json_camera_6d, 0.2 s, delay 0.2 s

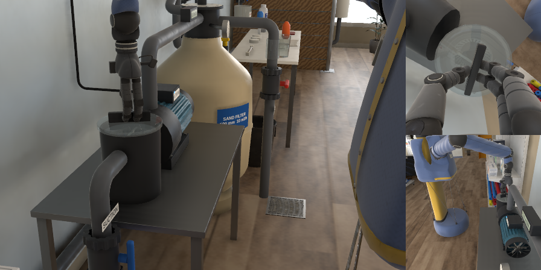R -210 -63 1367, -1 94 35, 34 33 -88, 10, tips 0 -16 177, 15 20 179, -15 14 177. Camera 1224, 1 -94 -35
{"arm": {"position": [-0.210, -0.063, 1.367], "rotation": [0.940, -0.115, 0.321, 0.341, 0.332, -0.879], "gripper": 0.010, "thumb": [0.000, -0.016, 0.177], "index": [0.015, 0.020, 0.179], "middle": [-0.015, 0.014, 0.177]}}

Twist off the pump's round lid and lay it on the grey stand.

{"arm": {"position": [-0.210, -0.071, 1.363], "rotation": [0.934, -0.121, 0.335, 0.357, 0.329, -0.874], "gripper": 0.000, "thumb": [0.000, 0.013, 0.162], "index": [0.015, -0.010, 0.165], "middle": [-0.015, -0.001, 0.170]}}
